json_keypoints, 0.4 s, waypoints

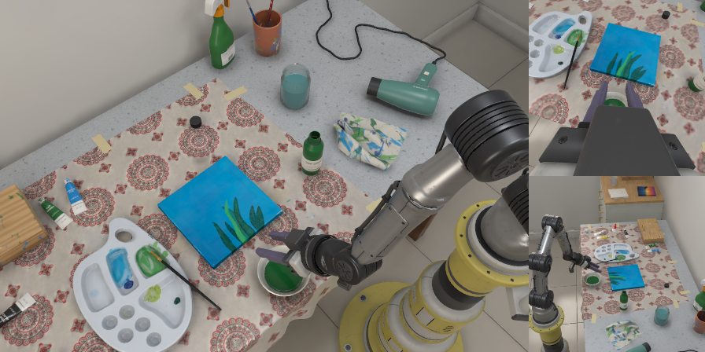R 445 43 103, 61 -37 -70, -52 -86 0, 33. Camera 402 408 937, 7 -53 -85, -99 -11 -1
{"arm": {"points": [371.0, 87.5, 186.8, 458.2, 66.1, 102.9, 430.8, 20.5, 102.8]}}

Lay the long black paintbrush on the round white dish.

{"arm": {"points": [432.8, 218.5, 177.0, 516.5, 192.5, 92.1, 493.2, 154.9, 92.1]}}
